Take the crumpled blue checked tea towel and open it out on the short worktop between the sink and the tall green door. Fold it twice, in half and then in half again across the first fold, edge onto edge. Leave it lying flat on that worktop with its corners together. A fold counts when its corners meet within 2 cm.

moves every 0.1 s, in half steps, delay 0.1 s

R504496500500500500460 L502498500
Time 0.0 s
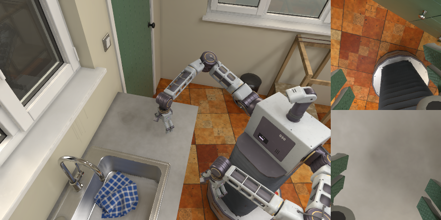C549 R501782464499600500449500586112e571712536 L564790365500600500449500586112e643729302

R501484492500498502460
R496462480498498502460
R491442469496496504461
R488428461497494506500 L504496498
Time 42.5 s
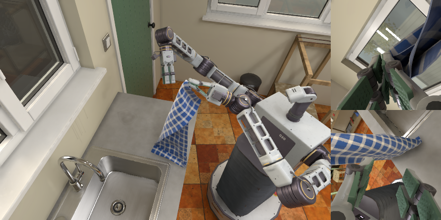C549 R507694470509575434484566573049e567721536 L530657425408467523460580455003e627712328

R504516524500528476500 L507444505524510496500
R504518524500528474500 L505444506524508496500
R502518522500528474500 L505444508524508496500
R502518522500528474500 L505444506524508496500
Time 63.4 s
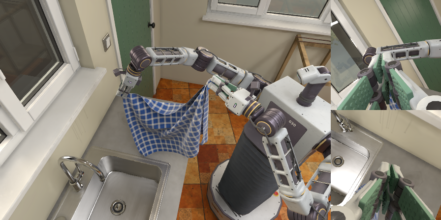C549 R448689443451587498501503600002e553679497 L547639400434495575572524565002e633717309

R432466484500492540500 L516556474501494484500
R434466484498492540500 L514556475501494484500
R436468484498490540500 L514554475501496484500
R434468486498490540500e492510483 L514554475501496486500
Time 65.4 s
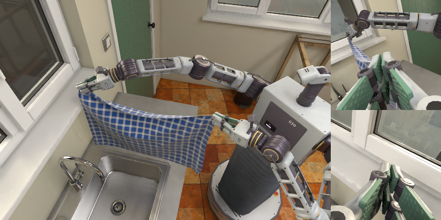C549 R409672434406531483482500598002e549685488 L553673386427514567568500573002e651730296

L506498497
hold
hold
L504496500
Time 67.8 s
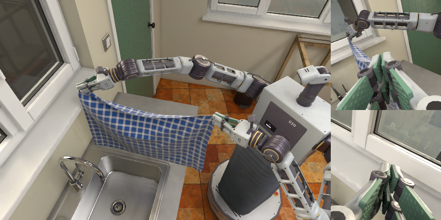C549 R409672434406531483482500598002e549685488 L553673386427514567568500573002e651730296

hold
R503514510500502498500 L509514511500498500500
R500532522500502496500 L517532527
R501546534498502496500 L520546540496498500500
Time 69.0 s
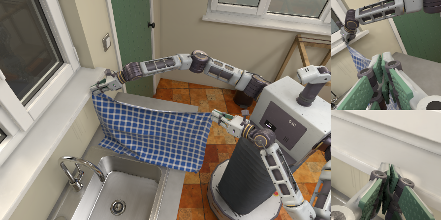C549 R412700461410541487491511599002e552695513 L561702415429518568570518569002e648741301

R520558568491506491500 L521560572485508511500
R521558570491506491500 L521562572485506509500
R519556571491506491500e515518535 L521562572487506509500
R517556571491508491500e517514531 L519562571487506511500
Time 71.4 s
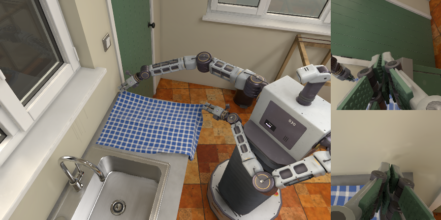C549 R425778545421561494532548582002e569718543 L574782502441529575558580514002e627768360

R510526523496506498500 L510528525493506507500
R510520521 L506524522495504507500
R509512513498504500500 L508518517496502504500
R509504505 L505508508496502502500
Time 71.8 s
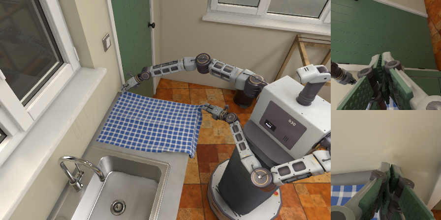C549 R426785551421562496535550579002e569720542 L575789507442530576554584508002e627768365

R506496499
hold
L504496500
hold
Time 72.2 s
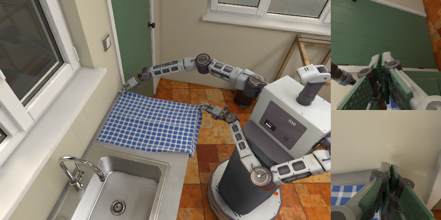C549 R426785551421562496536551579002e569721542 L575790508442531576554584506002e627768366

R506494497498500500500
hold
L502496502
hold
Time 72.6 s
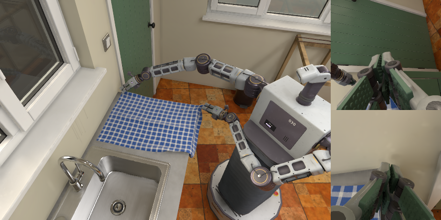C549 R426785551421562495535551578002e569721542 L575790508442531576554584506002e627768366

hold
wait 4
R506494497500500500524 L504498500500500500534
hold
hold
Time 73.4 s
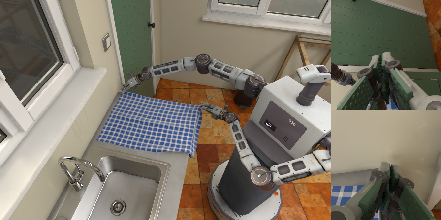C549 R426785551421562495535551578002e569721542 L575790508442531576554584506006e626768366

hold
hold
hold
hold
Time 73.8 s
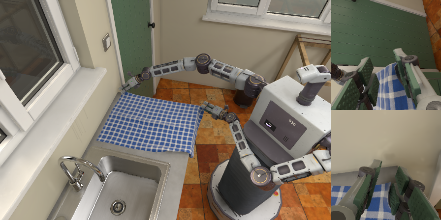C549 R426785551421562495536551578026e569721542 L575790508442531576554584506036e626768366

hold
hold
hold
hold
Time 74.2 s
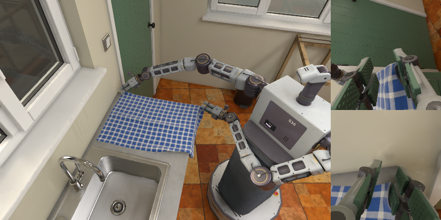C549 R426785551421562495536551578026e569721542 L575790508442531576554584506036e626768366

R504492496
hold
hold
hold
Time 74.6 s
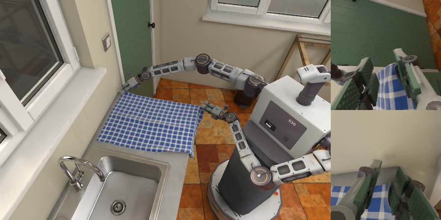C549 R426785551421562495536551578026e568721542 L575790508442531576554584506036e626768366

hold
R513490507502498500518 L506492481502506496520
R520484518 L511486463501512492500
R526478526504498500500 L509478447501512486500
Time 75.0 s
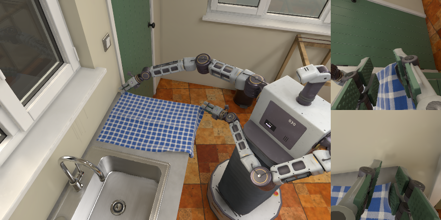C549 R426785552422562495535551579027e569721542 L576789507444532577555583506039e626767365

R528474523504498500500 L509472443500510480500e466428439
R528466518508496497500 L497466448500498474500e470432455
R526458504510494495500 L484460459499484472500e478448476
R520450480512494495500 L479458466499478470500e481460494
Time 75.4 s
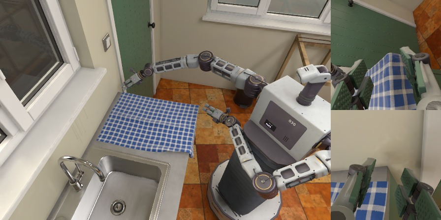C549 R431781557422563496534547581044e574718547 L576784496453538579567575504056e621755352

R514446460514494495500 L479458468499476470500
R509446449516494495500 L479460468499476470500
R509448447516494495500 L479462468499476472500
R507454445515494493500 L479466470499474472500
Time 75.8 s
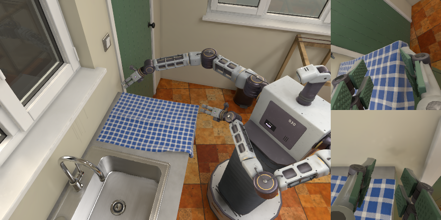C549 R434770551425566499532537587044e578716551 L571776489450550571580558516056e618748350

R503462442515494493500 L479470470500474474500
R498474434513494493500 L479476470500472474500
R496486432513494493500e470490475 L477480468500472476500e497498508
R492496430512496495500 L479486468502472476500e497498510
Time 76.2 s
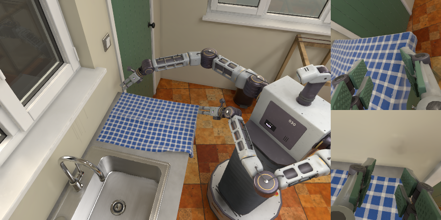C549 R434763538429570504530526592044e576715549 L566770482448560560585541533056e617746350

R489500429512496495500 L481492468502470478500e497498510
R489508429512494495500 L481496470502468480500
R488512435510496495500 L479500470504468480500
R488514435510496495500 L479504470504468480500
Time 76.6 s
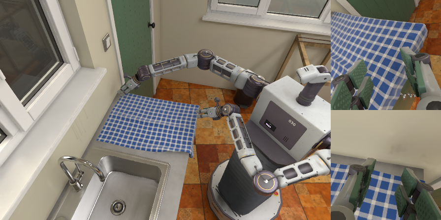C549 R431764524431572508528516595044e570713543 L561768475447569550581525552056e616746351

R488514435510496495500 L481506468504468482500
R490512435510496495500 L481508468502468482500
R488510433510496495500 L481508468502468482500
R488512433509496493500 L481508470504468482500
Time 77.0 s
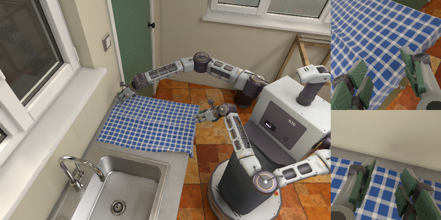C549 R428768510434574511525509596044e562713535 L556770468447575539569512571056e617748353

R490512437510496495500 L481508470504468482500
R493508446508496497500 L485506473502472484500
R494506462506498497500 L490502481501480488500
R498500480 L497500490
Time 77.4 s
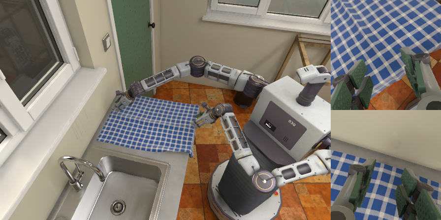C549 R425771496436576514523501597044e556713525 L552773462450581529552501585056e617750355

hold
hold
R506494499500498500500
R504496500
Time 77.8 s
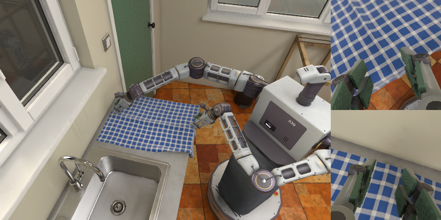C549 R424772494437576515523500597044e554714523 L551773461451583527548500588056e617750356

hold
hold
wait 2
R504496502
hold
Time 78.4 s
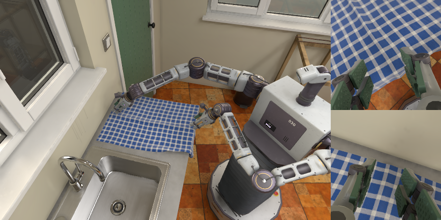C549 R424772494437576514522500598044e554714523 L551773461451583527548500588056e617750356

hold
L502498500500498500500
hold
R494504503500502500510
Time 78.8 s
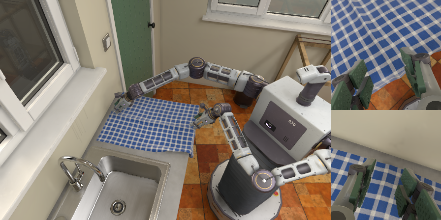C549 R424772494437576514522500598044e554714523 L551773461451583527548500588056e617750356

R479518508500502498500
R469530511498502498500
R469532511500504498500
R471530511500504498500
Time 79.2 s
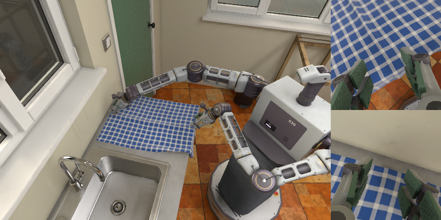C549 R418778496438577515523500597054e551716517 L551773461451583527548500588056e617750356

R475526508500502498500
R481528510500502500500
R489532507500502500500
R498530502 L504496500
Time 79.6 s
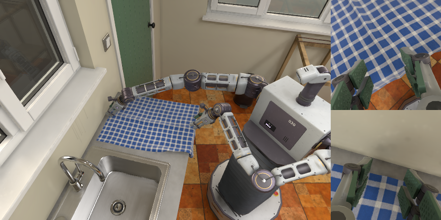C549 R412785498440579516525500597054e547722503 L551773461451583527548500588056e617750356

R506520499
R510506501
hold
hold
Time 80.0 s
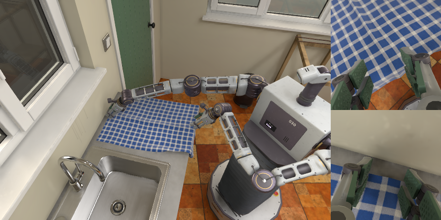C549 R411788499440579516525500597054e546726495 L551773461450583527548500588056e617750356

R510504499500500500490
R510504499500500500490
R510506499500500500490
R510506497500500498490
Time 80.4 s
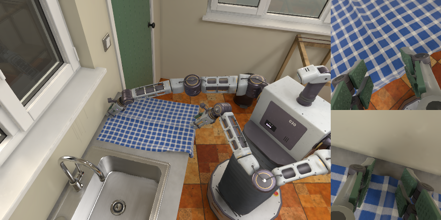C549 R411788499440578516526500597045e546726496 L551773461450583527548500588056e617750356

R510506497500500498490
R510506497500500500490
R510504499500500500490
R510504499500500500490
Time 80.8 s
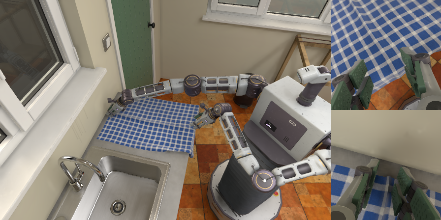C549 R411788499440579516526501597026e546726496 L551773461450583527548500588056e617750356

R510504497502500500490
R510504499502500500490
R510504499500500500492
R510502501500500498493
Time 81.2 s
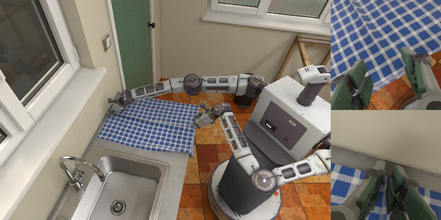C549 R412788498440578516526500597011e546725497 L551773461450583527548500588056e617750356

R508502499
R508502499500500500495
R510500497
hold
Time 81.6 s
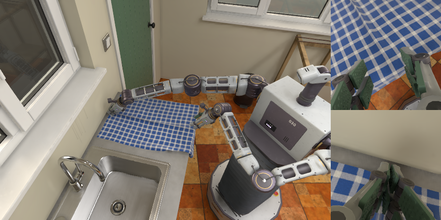C549 R412789499441579516526500597002e546726496 L551773461450583527548500588056e617750356

R508502499
hold
R510500499
hold
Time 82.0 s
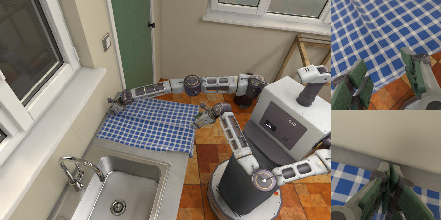C549 R412789498441579516526500597002e546726496 L551773461450583527548500588056e617750356

R508502499
hold
hold
hold
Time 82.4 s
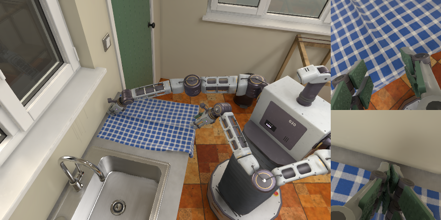C549 R411789499441579516526501597002e546726496 L551773461450583527548500588056e617750356

R508478499
R510456499502500502500
R510434499502500504500
R510420499500498504500
